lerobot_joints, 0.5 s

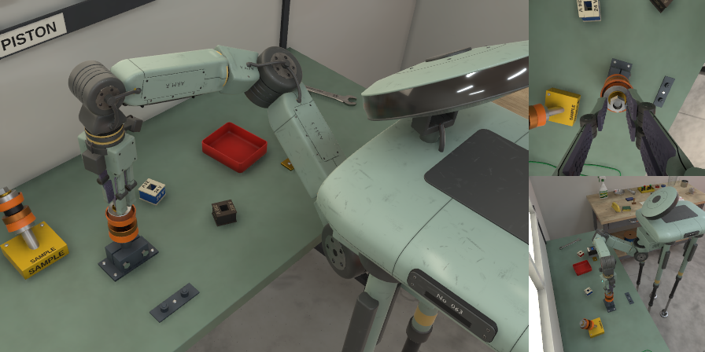R joints 17 120 -72 94 -58 104 159, 585 286 183, 0 0 -100, -96 -28 0, 27. Torso joints 598. Base. Camera -133 660 978, 50 -53 -69, -70 -71 4
{"j1.pos": 16.8, "j2.pos": 120.0, "j3.pos": -72.0, "j4.pos": 93.6, "j5.pos": -57.9, "j6.pos": 103.7, "j7.pos": 159.1, "grip.pos": 23, "t1.pos": 598.2, "forward.pos": 0.0, "left.pos": 0.0, "turn_left.pos": 0.0}

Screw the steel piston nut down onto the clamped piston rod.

{"j1.pos": 14.7, "j2.pos": 114.9, "j3.pos": -67.4, "j4.pos": 93.4, "j5.pos": -62.2, "j6.pos": 108.7, "j7.pos": 128.2, "grip.pos": 24, "t1.pos": 597.1, "forward.pos": 0.0, "left.pos": -0.1, "turn_left.pos": 0.0}
